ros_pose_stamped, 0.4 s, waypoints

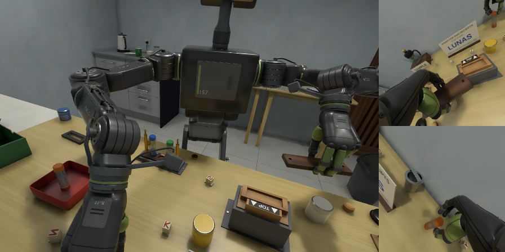R 656 -182 98, -1 0 -100, 100 0 -1, 35, tips 15 21 125, 23 71 126, 6 72 125, -10 40 66, -21 39 60. L 411 258 174, -2 -1 -100, -100 7 2, 38, tips 15 -19 124, 25 -72 125, 6 -72 125, -10 -43 56, -22 -42 51. Base. Camera 811 -63 466, -88 -4 -48, -8 99 7
right_pose: {position: {x: 0.6563, y: -0.1823, z: 0.0976}, orientation: {x: -0.706, y: -0.708, z: 0.004, w: 0.001}}
right_gripper: {position: 0.0354}
right_thumb: {thumb_x: 0.0151, thumb_y: 0.0214, thumb_z: 0.1247}
right_index: {index_x: 0.0232, index_y: 0.0714, index_z: 0.1258}
right_middle: {middle_x: 0.0058, middle_y: 0.0722, middle_z: 0.1254}
right_ring: {ring_x: -0.0095, ring_y: 0.0399, ring_z: 0.0659}
right_little: {little_x: -0.0210, little_y: 0.0393, little_z: 0.0596}
left_pose: {position: {x: 0.4113, y: 0.2582, z: 0.1736}, orientation: {x: 0.684, y: -0.730, z: -0.001, w: 0.010}}
left_gripper: {position: 0.0379}
left_thumb: {thumb_x: 0.0151, thumb_y: -0.0191, thumb_z: 0.1243}
left_index: {index_x: 0.0247, index_y: -0.0721, index_z: 0.1255}
left_middle: {middle_x: 0.0064, middle_y: -0.0719, middle_z: 0.1251}
left_ring: {ring_x: -0.0100, ring_y: -0.0433, ring_z: 0.0558}
left_little: {little_x: -0.0218, little_y: -0.0418, little_z: 0.0506}
base: {forward: 0.0000, left: 0.0000, turn_left: 0.000}

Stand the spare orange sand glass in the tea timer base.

right_pose: {position: {x: 0.6564, y: -0.1820, z: 0.0925}, orientation: {x: -0.706, y: -0.708, z: 0.003, w: 0.001}}
right_gripper: {position: 0.0173}
right_thumb: {thumb_x: 0.0152, thumb_y: 0.0306, thumb_z: 0.1247}
right_index: {index_x: 0.0233, index_y: 0.0591, index_z: 0.1259}
right_middle: {middle_x: 0.0066, middle_y: 0.0635, middle_z: 0.1254}
right_ring: {ring_x: -0.0095, ring_y: 0.0402, ring_z: 0.0660}
right_little: {little_x: -0.0208, little_y: 0.0393, little_z: 0.0597}
left_pose: {position: {x: 0.4112, y: 0.2582, z: 0.1738}, orientation: {x: 0.684, y: -0.730, z: -0.001, w: 0.010}}
left_gripper: {position: 0.0231}
left_thumb: {thumb_x: 0.0177, thumb_y: -0.0511, thumb_z: 0.1143}
left_index: {index_x: 0.0227, index_y: -0.0563, index_z: 0.1215}
left_middle: {middle_x: 0.0053, middle_y: -0.0574, middle_z: 0.1199}
left_ring: {ring_x: -0.0101, ring_y: -0.0435, ring_z: 0.0556}
left_little: {little_x: -0.0214, little_y: -0.0418, little_z: 0.0506}
base: {forward: -0.0002, left: -0.0001, turn_left: 0.000}
